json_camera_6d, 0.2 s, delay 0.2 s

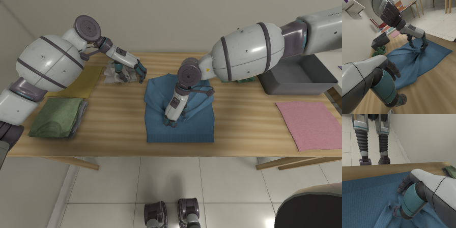R 39 22 638, 17 35 92, -70 70 -14, 46, tips 21 25 153, 30 91 155, 6 91 154. L -194 -177 656, 0 50 86, -100 1 0, 57, tips 22 -19 153, 30 -97 154, 5 -96 155. Base. Head -6 60. Camera 1382, 0 -50 -86
{"right": {"position": [0.039, 0.022, 0.638], "rotation": [0.694, 0.620, -0.366, -0.700, 0.701, -0.140], "gripper": 0.046, "thumb": [0.021, 0.025, 0.153], "index": [0.030, 0.091, 0.155], "middle": [0.006, 0.091, 0.154]}, "left": {"position": [-0.194, -0.177, 0.656], "rotation": [0.008, 0.863, -0.505, -1.000, 0.007, -0.003], "gripper": 0.057, "thumb": [0.022, -0.019, 0.153], "index": [0.030, -0.097, 0.154], "middle": [0.005, -0.096, 0.155]}, "base": [0.000, 0.000, 0.000], "head": [-0.106, 1.044]}

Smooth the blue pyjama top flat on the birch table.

{"right": {"position": [0.034, 0.026, 0.637], "rotation": [0.695, 0.623, -0.360, -0.716, 0.647, -0.262], "gripper": 0.046, "thumb": [0.021, 0.024, 0.154], "index": [0.029, 0.091, 0.155], "middle": [0.006, 0.092, 0.155]}, "left": {"position": [-0.194, -0.177, 0.655], "rotation": [0.008, 0.863, -0.505, -1.000, 0.007, -0.003], "gripper": 0.057, "thumb": [0.022, -0.019, 0.153], "index": [0.030, -0.097, 0.154], "middle": [0.005, -0.096, 0.155]}, "base": [0.000, 0.000, 0.000], "head": [-0.106, 1.044]}
